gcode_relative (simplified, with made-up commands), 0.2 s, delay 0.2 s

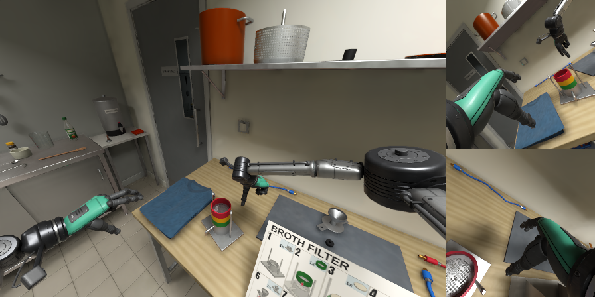R 540 -190 216, 1 0 -100, 58 -81 0, 96, tips 15 -12 123, 24 105 124, 6 105 126, -10 40 66, -21 40 59. L 449 249 285, 48 -47 -74, -52 53 -67, 96, tips 15 12 123, 24 -105 124, 6 -106 125, -10 -40 66, -21 -39 60. Base. Camera 92 -11 684, 88 -11 -46, -12 -99 0

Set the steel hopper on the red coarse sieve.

T1 G91 G1 X-5.1 Y-48.5 Z-2.9 A0.0 B0.0 C-4.6 S96.0
